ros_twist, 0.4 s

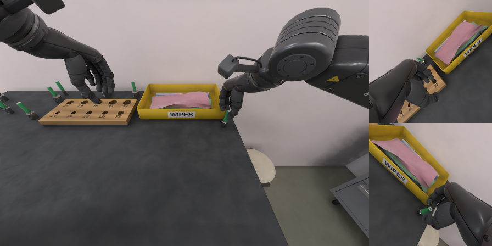R 581 -135 71, 1 0 -100, 98 20 1, 26, tips 15 26 125, 21 68 125, 4 67 125, -13 68 122, -27 70 110. L 548 208 152, 0 0 -100, -98 20 0, 31, tips 15 -24 124, 21 -70 125, 4 -70 126, -13 -70 122, -28 -73 109. Base. Head 0 22. Camera 272 1 308, 73 0 -68, 0 -100 0

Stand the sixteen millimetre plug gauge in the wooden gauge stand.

right_twist: {linear: {x: 0.000, y: 0.001, z: -0.009}, angular: {x: 0.00, y: 0.00, z: 0.00}}
right_gripper: {position: 0.026}
right_thumb: {thumb_x: 0.000, thumb_y: 0.000, thumb_z: 0.000}
right_index: {index_x: 0.000, index_y: 0.000, index_z: 0.000}
right_middle: {middle_x: 0.000, middle_y: 0.000, middle_z: 0.000}
right_ring: {ring_x: 0.000, ring_y: 0.000, ring_z: 0.000}
right_little: {little_x: 0.000, little_y: 0.000, little_z: 0.000}
left_twist: {linear: {x: -0.007, y: 0.007, z: -0.001}, angular: {x: 0.00, y: 0.00, z: 0.00}}
left_gripper: {position: 0.031}
left_thumb: {thumb_x: 0.000, thumb_y: 0.000, thumb_z: 0.000}
left_index: {index_x: 0.000, index_y: 0.000, index_z: 0.000}
left_middle: {middle_x: 0.000, middle_y: 0.000, middle_z: 0.000}
left_ring: {ring_x: 0.000, ring_y: 0.000, ring_z: 0.000}
left_little: {little_x: 0.000, little_y: 0.000, little_z: 0.000}
cmd_vel: {linear: {x: 0.000, y: 0.000}, angular: {z: 0.000}}
head: {pan: 0.00, tilt: 0.00}
